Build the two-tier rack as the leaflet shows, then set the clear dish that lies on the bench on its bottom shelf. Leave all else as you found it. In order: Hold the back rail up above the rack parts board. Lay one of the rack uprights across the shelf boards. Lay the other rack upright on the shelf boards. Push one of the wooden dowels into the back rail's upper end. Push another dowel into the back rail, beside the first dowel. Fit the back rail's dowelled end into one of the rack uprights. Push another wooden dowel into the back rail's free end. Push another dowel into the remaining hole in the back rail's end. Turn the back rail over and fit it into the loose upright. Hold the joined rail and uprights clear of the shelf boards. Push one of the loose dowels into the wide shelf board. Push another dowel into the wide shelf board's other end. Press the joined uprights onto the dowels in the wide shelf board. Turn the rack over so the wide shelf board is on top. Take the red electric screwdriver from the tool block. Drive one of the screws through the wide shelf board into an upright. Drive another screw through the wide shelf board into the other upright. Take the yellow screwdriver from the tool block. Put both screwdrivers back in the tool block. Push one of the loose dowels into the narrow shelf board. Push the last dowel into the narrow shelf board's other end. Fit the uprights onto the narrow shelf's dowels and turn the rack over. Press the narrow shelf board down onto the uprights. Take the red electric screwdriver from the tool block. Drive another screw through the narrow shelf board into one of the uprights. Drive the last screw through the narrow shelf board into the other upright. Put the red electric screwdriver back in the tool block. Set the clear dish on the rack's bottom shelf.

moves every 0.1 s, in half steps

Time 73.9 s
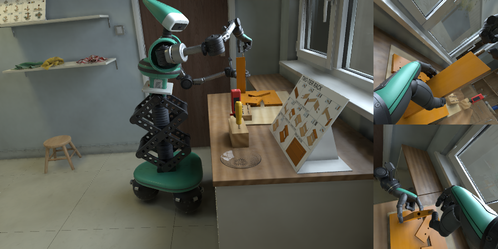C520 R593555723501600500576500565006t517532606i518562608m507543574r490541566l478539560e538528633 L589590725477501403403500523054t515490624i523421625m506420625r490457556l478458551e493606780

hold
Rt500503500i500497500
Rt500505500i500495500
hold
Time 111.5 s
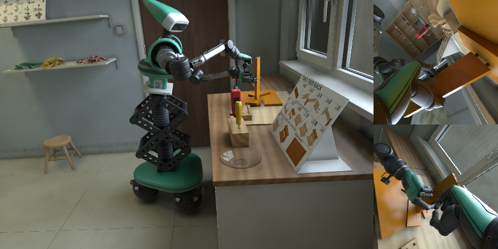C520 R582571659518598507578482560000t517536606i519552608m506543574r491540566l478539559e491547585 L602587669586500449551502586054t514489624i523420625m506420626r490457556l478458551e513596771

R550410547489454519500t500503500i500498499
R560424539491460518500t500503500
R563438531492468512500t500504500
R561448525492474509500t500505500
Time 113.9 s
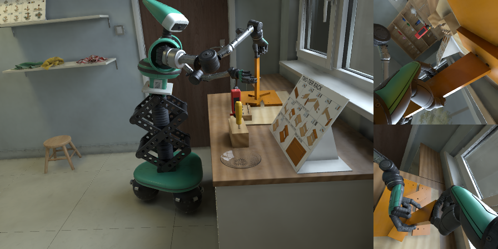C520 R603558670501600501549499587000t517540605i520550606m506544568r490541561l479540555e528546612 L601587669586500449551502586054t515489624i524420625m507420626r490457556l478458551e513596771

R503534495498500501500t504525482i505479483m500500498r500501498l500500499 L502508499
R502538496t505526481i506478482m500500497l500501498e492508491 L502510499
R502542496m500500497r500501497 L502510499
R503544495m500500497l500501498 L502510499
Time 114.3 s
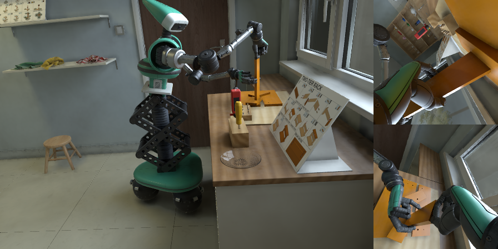C520 R603559671502600502549498587000t517541604i520551606m507544565r490542558l478541553e527546611 L601588669586500449551501586054t515489624i523420625m507420626r490457556l478458551e512597771

R503548495m500501498r500501498 L503512497
Rm500501498r500501498l500500498
Rt505525482
hold
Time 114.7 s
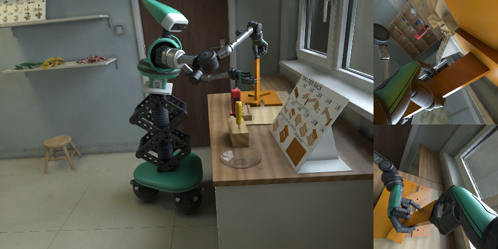C520 R603559671502600502549497587000t517541604i520551605m507545563r490543556l478542551e527546611 L601588669586500449551502586054t515489624i523420625m506420626r490457556l478458551e512597770

hold
R503550495
R503554495
R505556493
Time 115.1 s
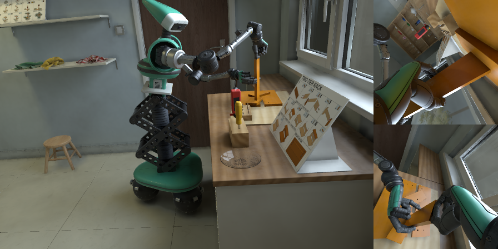C520 R603559671502600503549497587000t517541604i520551605m507545563r490543556l478542551e527546611 L601588669586500449551502586054t515489624i523420625m506420626r490457556l478458551e512597770

R505558493
hold
hold
R505528493t504522485i505480486m500500501l500500501
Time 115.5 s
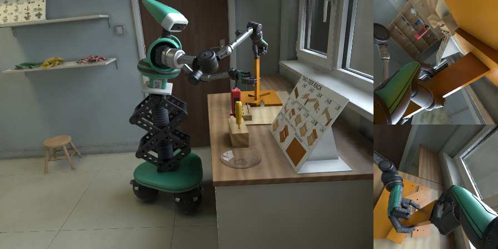C520 R603559670502600503549497587000t517541604i520551605m507545563r490543556l478542551e527547611 L601588669586500449551502586054t515489624i523420625m506420626r490457556l478458551e512597770

R505502491t502511494i502491495m500498503r500499502l501499503
R504488473495504504500t500496502i499506501m500500506r500498507l501498507
R500484449497510500500t500490502i498512502m500499506r500498505l500499505
R496508421499518498500m500500505l500499502
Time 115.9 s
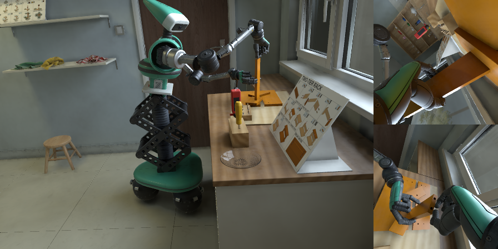C520 R603557663500600500553500585001t517535606i518559607m507543569r490541562l478540557e526545610 L602588669586500449551502586054t514489624i523420625m506420626r490457556l478458551e512597770

R496544403500522500500r500500502l500500502
R496566396500524500500m500500502e440520441
R493572395500526500500m500500502r500500502e434516443
R480580405500528500500m500500502r500500502l501500501e426514444
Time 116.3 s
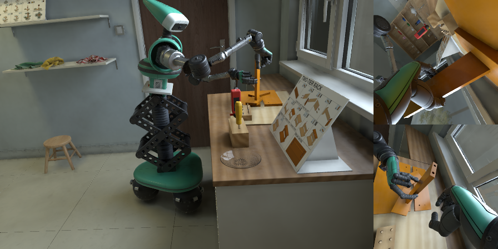C520 R602570641500600500568500573007t517531607i518563608m507543572r490541564l478540559e514549598 L602588669586500449551502586054t514489624i523420625m506420626r490457556l478458551e512597770

R468586418500530500500m500500502r500500502
R461590426500532500500r500500502
R462586430500532500500
R456584451498530501500
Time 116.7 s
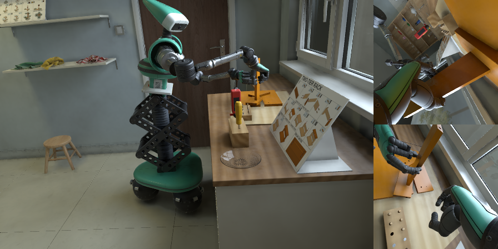C520 R593589626501600500583500556007t517531607i518563608m507543574r490540566l479540559e496550587 L602588669586500449551502586054t514489624i523420625m506420626r490457556l478458551e512597770

R449580475500528500500
R447572491500526500500
R449566497501522502500
R462562500501518502500
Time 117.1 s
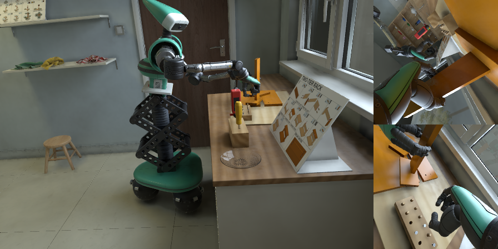C520 R582604624500600500592500540007t517531607i518563608m507543574r490540566l479540559e483546583 L602588669586500449551502586054t514489624i523420625m506420626r490457556l478458551e512597770

R473558499500512500500
R486552498500506500500
R496546501
R502528499
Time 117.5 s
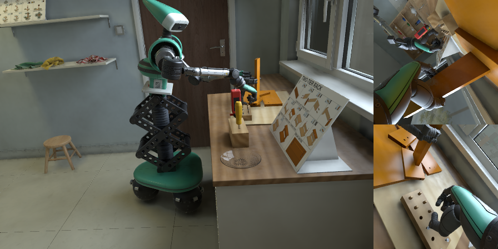C520 R579614624500600500593499536007t517531607i518563608m507543574r490540566l479540559e481546582 L602589669586500449551502586054t514489624i523420625m506420626r490457556l478458551e512597770

R502512499
hold
hold
hold
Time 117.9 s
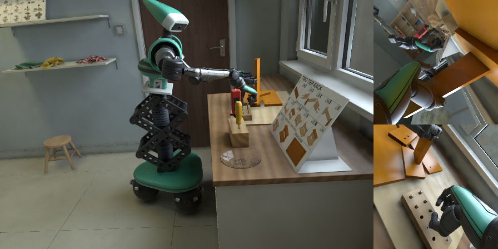C520 R579614624500600500593500536007t517531607i518563608m507543574r490540566l479540559e481546583 L602588669586500449551502586054t514489624i523420625m506420626r490457556l478458551e512597770

hold
R503500500
hold
hold
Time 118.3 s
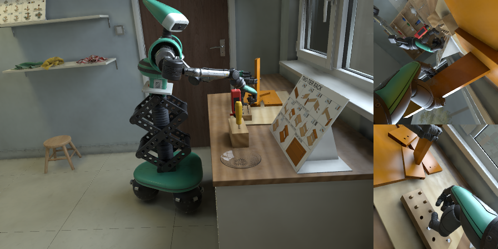C520 R579614624500600500593499536007t517531607i518563608m507543574r490540566l479540559e481546583 L602589669586500449551502586054t514489624i523420625m506420626r490457556l478458551e512597770

R502502499
hold
hold
hold
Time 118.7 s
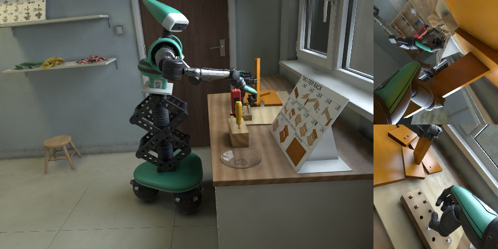C520 R579614624500600500593499536007t517531607i518563608m507543574r490540566l479540559e482547583 L602588669586500449551502586054t514489624i523420625m506420626r490457556l478458551e512597770

R501512502
R503524503
R501526502
R502520499
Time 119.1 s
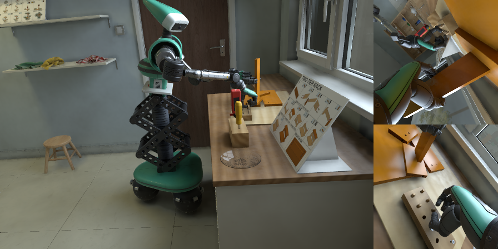C520 R580618624500600500593500536007t517531607i518563608m507543574r490540566l479540559e482548583 L602589669586500449551502586054t514489624i523420625m506420626r490457556l478458551e512597770

R500514500
R501510502
Lt507469494m499516495
hold
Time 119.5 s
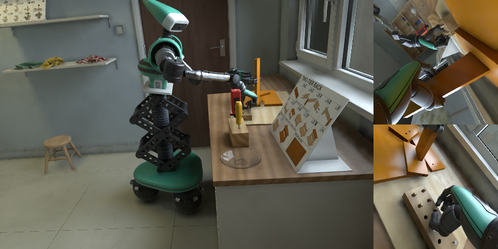C520 R580620625500600500593500536007t518531607i518563608m507543574r490540566l479540559e483549583 L602589669586500449551502586054t514489624i523420625m506420625r490457556l478458551e512597770

hold
Rt500503500i501497500
Rt500505500i501495500
hold
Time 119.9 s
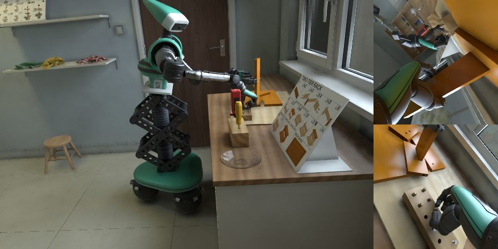C520 R580620625500600500593500536002t518535606i519560608m507543574r490540566l479540559e483549583 L602589669586500449551502586054t514489624i523420625m505420625r490457556l478458551e512597770

Ri500495500
Ri500495500
Rt500501500i501495500
Rt500499499i500499499
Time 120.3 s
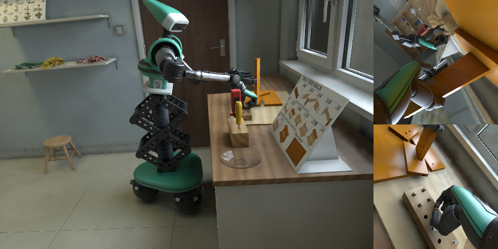C520 R580620625500600500593500536000t518535607i519555609m507543574r490540566l479540559e483549583 L602589669586500449551502586054t514489624i523420625m505420625r490457556l478458551e512597770

Rt500500498m500500498r500500497l500500498
Rt500503498i500497498m500500497
Rm500500497r500500497l500500497
R500498500m500500497r500500497
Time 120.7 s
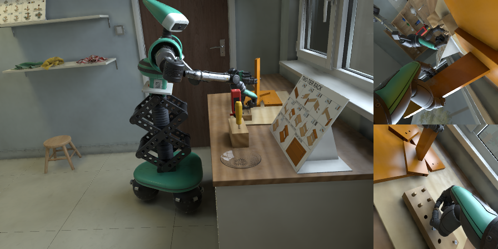C520 R580620625500600500593500536000t517536606i519555608m507543571r490540563l479540556e483549583 L602589669586500449551502586054t514489624i523420625m505420625r490457556l478458551e512597770

Rr500501498
R502496499
R502490499i500498499m500501499
R500482500
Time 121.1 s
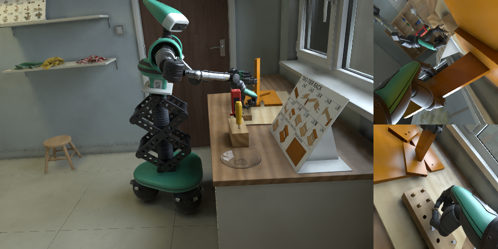C520 R580618625500600500593499536000t517536606i519555608m507544569r490541561l479540556e482548583 L602589669586500449551502586054t514489624i523420625m505420625r490457556l478458551e512597770

R501474502
R501466502
R504452502
R506436508
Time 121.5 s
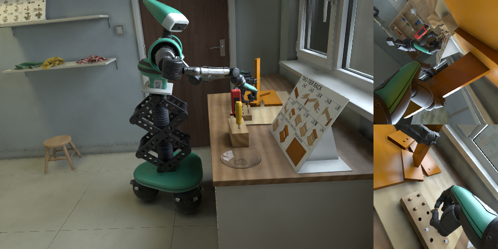C520 R580609625501600500593499536000t517536606i519555608m507544568r490541561l479540556e481546583 L602589669586500449551502586054t514489624i523420625m505420625r490457556l478458551e512597770

R513420523
R520410535500502500500
R524406542 Lt505469494m501515496
R525404544502500499500e543504512
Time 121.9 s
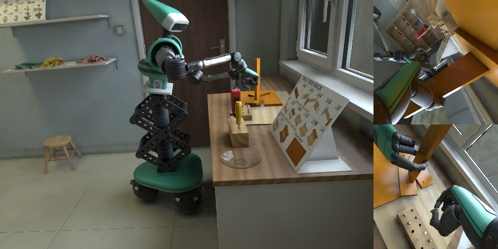C520 R584590632501600500594499535000t517536606i519555608m507544568r490541561l479540556e485546583 L602589669586500449551502586054t514489624i523420625m506420625r490457556l478458551e512597770

R529402546502500499500e551506515
R530402547
R531408555502502499500
R535412559500502497500
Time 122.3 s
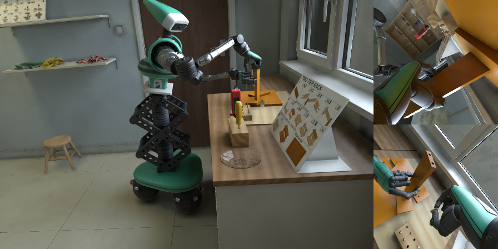C520 R590570643502600501594497535000t517536606i519555608m507544568r490541561l479540556e498548588 L602589669586500449551502586054t514489624i523420625m506420625r490457556l478458551e512597770

R537416562
R537420562500500497500
R535428562
R535436562500502497500
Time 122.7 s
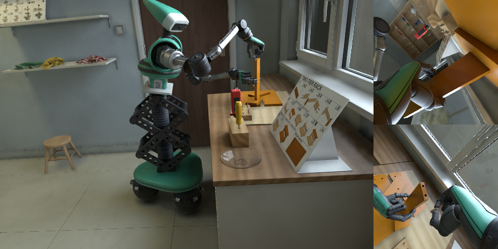C520 R598553656504600501594496534000t517536606i519555608m507544568r490541561l479540556e515547598 L602589669586500449551502586054t514489624i523420625m506420625r490457556l478458551e512597770

R536452561500502497500
R536466558
R531478552502500496500e535484541
R526488546e526486533
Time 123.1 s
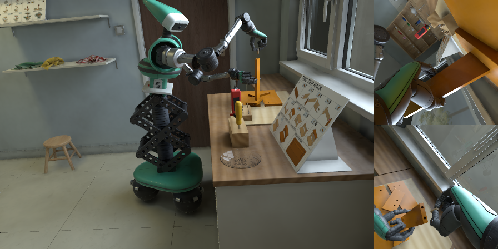C520 R605546668506600502594494534000t517536606i519555608m507544568r490541561l479540556e526543608 L602589669586500449551502586054t514489624i523420625m506420625r490457556l478458551e512597770

R517506530
R508524514
R504522502
hold
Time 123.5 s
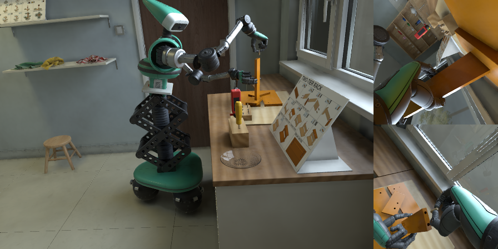C520 R607549671506600502594493534000t517536606i519555608m507544568r490541561l479540556e527544611 L602589669586500449551502586054t514489624i523420625m506420625r490457556l478458551e512597770

hold
hold
hold
hold
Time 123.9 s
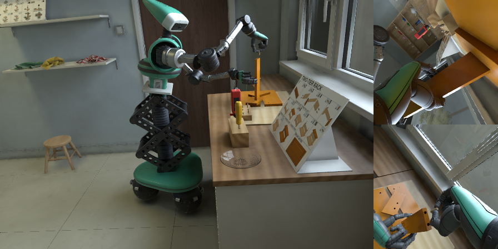C520 R607549671506600502594493534000t517536606i519555608m507544568r490541561l479540556e527544610 L602589669586500449551502586054t514489624i523420625m506420625r490457556l478458551e512597770

hold
hold
R493510508503502503500
R488520514503502507500
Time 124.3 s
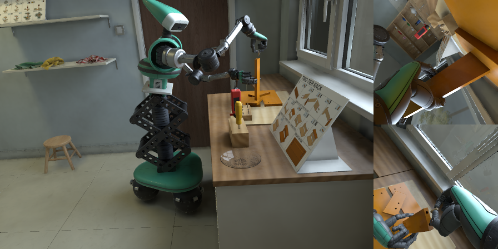C520 R606551672505600503594494533000t517536606i519555608m507544568r490541561l479540556e527544610 L602589669586500449551502586054t514489624i523420625m506420625r490457556l478458551e512597770

R492520509503500507500
R500514503
R504510499
R506510498
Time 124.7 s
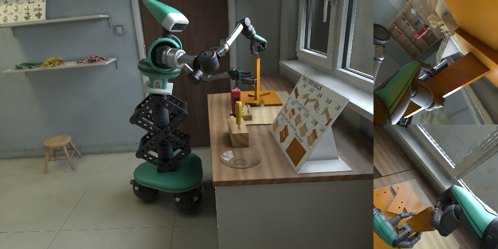C520 R605554673503600504594496533000t517536606i519555608m507544568r490541561l479540556e527545611 L602589669586500449551502586054t514489624i523420625m506420625r490457556l478458551e512597770

R506508498
R506508498
R504508499 Lt507469494
R500510500
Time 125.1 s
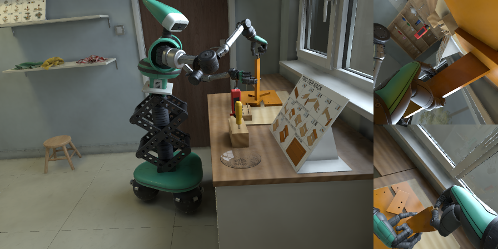C520 R606555673503600504594496533000t517536606i519555607m507544568r490541561l479540556e527546611 L602588669586500449551502586054t514489624i523420625m506420625r490457556l478458551e512597770

Rt501502500l500501499
hold
hold
hold
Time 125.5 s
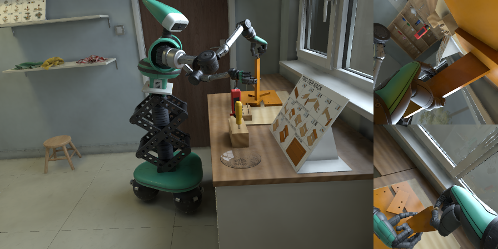C520 R606555673503600504594496533000t518536606i519555607m507544568r490541561l478541555e527547610 L602589669586500449551502586054t515489624i523420625m506420625r490457556l478458551e512597770

hold
hold
R503504500t501506497i501495498
R503508500t502511494i502490495m500500499r499500499
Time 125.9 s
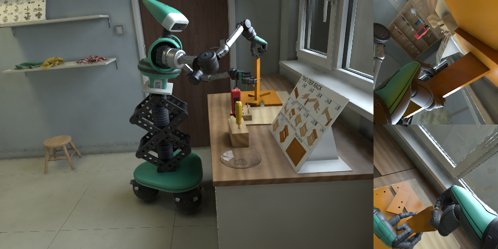C520 R606556673503600504594496533000t518536606i519554607m507544568r490541561l478541555e527547610 L602588669586500449551502586054t515489624i523420625m506420625r490457556l478458551e512597770

R502512499t502515492i503487492m500500497r499501497l500500498
R500514500t502515492
R502518499i503487492m500500497r500501497l500501498
R503522500m500500497l500501498
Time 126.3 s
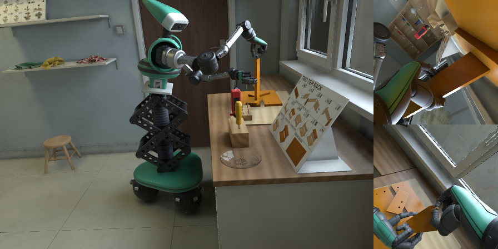C520 R606557673503600504594496533000t518537605i519554607m507544565r490542558l478541552e526547610 L602588669586500449551502586054t515489624i523420625m506420625r490457556l478458551e512597770

R503524500m500501498r500501498
R503522500
hold
hold
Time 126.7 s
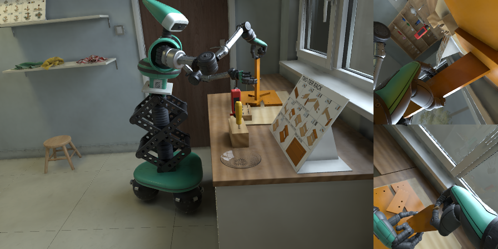C520 R606558672503600504594496533000t518537605i519554607m507545563r490543556l478542551e526548610 L602588669586500449551502586054t515489624i523420625m506420625r490457556l478458551e512597770

hold
R501504502
R501496502t502511495i502490495
R503496503t501504498i501496498
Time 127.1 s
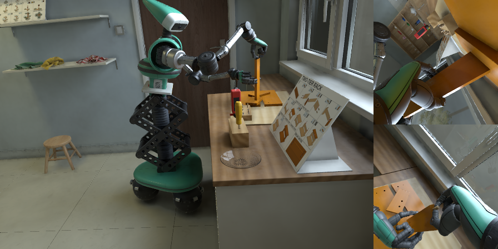C520 R606558672502600504594496533000t517537606i519554608m507545563r490543556l478542551e526548610 L602589669586500449551502586054t515489624i523420625m506420625r490457556l478458551e512597770

Rt500499499i500500499 L500508500
Rt500498499i500501499
Rt500498500i499502500
Rt501498501i500503500
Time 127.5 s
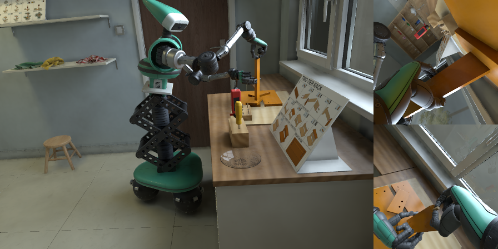C520 R606558673503600504594496533001t517534606i519556607m507545563r490543556l478542551e526548610 L602589669586500449551502586054t515489624i523420625m506420625r490457556l478458551e512597770

Rt501497501i500503500
Rt501497500
Rt500499499i500503500m500499504r500499502l500499501
Rt499501500i499503500m500498507r500500504l501498505
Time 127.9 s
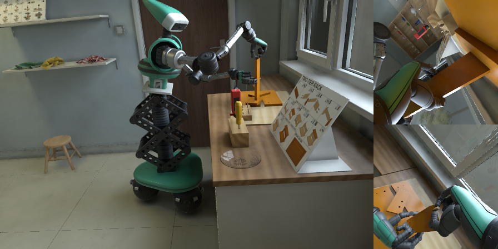C520 R606558673503600504594496533005t518532606i519560607m507544566r490542557l478541552e526548610 L602589669586500449551502586054t515489624i523420625m506420625r490457556l478458551e512597770

R500498500m499498507r500499504l500499503
R500488500m499500506
R502478499m500500502r500497504l501498503
R503472500494500502500m500500502r500498504l501498503
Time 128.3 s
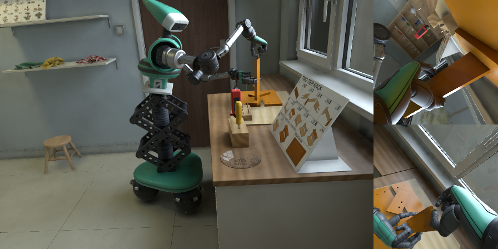C520 R606555673502600504594497533005t517533606i518562607m506543572r490540563l478539557e527547610 L602589669586500449551502586054t515489624i523420625m506420625r490457556l478458551e512597770

R501470502491500505500t500499500m500500502l501499503
R500480503494500505500r500500502
Rr500500502
Rl500501501
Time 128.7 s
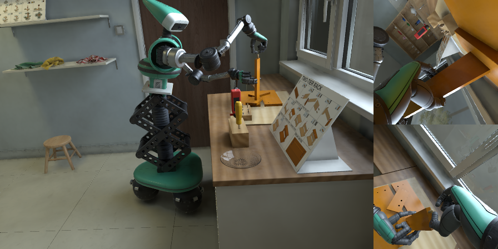C520 R605551673500600500594500533005t517532606i518562607m506543574r490540566l479539558e529543613 L602589669586500449551502586054t515489624i523420625m506420625r490457556l478458551e512597770

hold
hold
hold
hold
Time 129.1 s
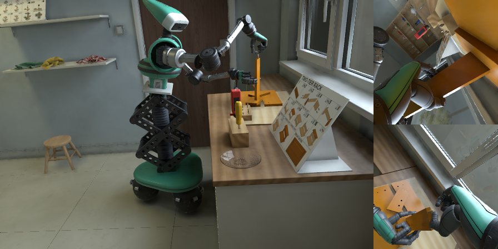C520 R605551673500600500594500533005t517532606i518562607m506543574r490540566l478539559e529543613 L602589669586500449551502586054t515489624i523420625m506420625r490457556l478458551e512597770

hold
hold
Rt500505500i500496500
hold
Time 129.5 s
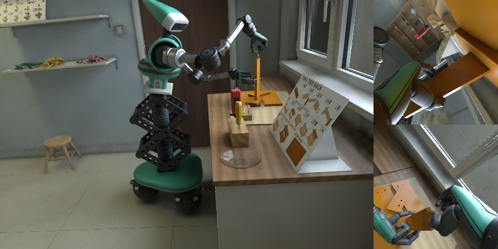C520 R605551673500600500594500533002t517535606i518560608m506543574r490540566l478539559e529544613 L602588669586500449551502586054t515489624i523420625m506420625r490457556l478458551e512597770

Ri500495500
Ri501495500
Ri500495500
Rt500501500i500495500
